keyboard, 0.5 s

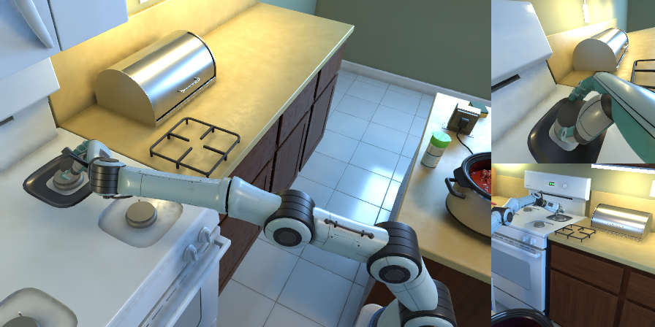R -442 766 837, -75 63 21, 19 -10 98, 67, tips 18 13 148, 28 95 149, 7 100 149, -11 49 71, -25 48 65. Camera 838, 4 66 75, 100 -6 0

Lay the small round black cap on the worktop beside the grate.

> d63 r4 w17 e1 j1 x15
